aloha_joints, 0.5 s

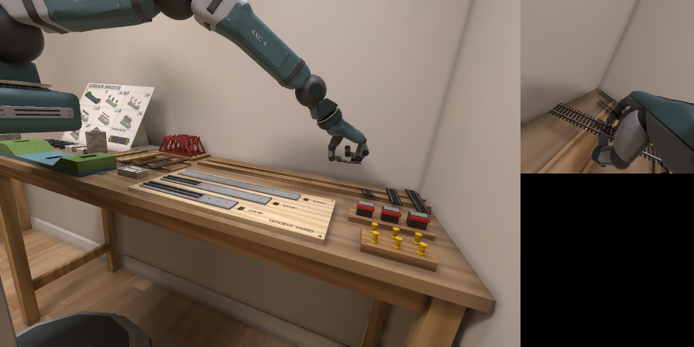R joints 51 65 59 12 24, 578 -588 87, 29 3 -96, 34 -94 8, 14, tips 17 26 106, 18 66 108, 6 44 65. Torso joints 642. Base. Camera -130 -705 226, 84 47 -27, 51 -86 8
[0.884, 1.127, 1.033, 0.210, 0.422, 0.14, 0.017, 0.026, 0.106, 0.018, 0.066, 0.108, 0.006, 0.044, 0.065, 0.642, 0.000, 0.000, 0.000]

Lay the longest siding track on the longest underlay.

[0.871, 0.955, 1.222, 0.213, 0.091, 0.11, 0.017, 0.028, 0.105, 0.018, 0.062, 0.107, 0.006, 0.044, 0.065, 0.643, 0.000, 0.000, 0.000]
